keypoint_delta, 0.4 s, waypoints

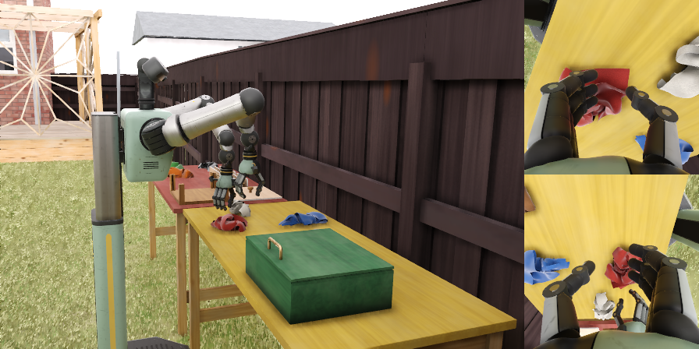R -46 450 2033, 1 100 1, -94 1 -35, 49, tips 0 -34 145, 23 33 146, 0 33 147, -23 33 147. L -164 553 2229, -3 100 -2, 58 4 81, 41, tips 0 30 145, 23 -28 147, 0 -28 147, -23 -28 147. Base. Camera 634, 0 18 98, 100 -1 0

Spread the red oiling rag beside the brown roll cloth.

R500500500504500502496500499t500499500i500500500m500500500r500501500 L499524499496500493507501509t500494500i500503500m500505500r500505500 B500500500
